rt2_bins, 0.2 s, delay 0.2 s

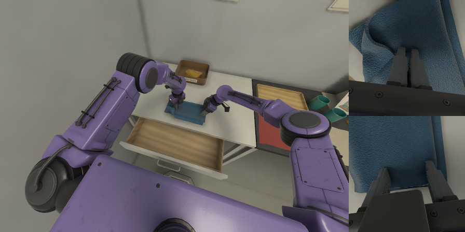R 600 -33 826, 0 38 -93, 100 -1 0, 60. L 582 146 823, -1 1 -100, 78 -63 -1, 8. Base. Head 17 58. Camera 115 20 1475, 51 15 -85, 29 -96 0

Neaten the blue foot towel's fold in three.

0 128 128 128 128 128 128 91 123 132 128 128 127 128 134 128 128 128 128 128
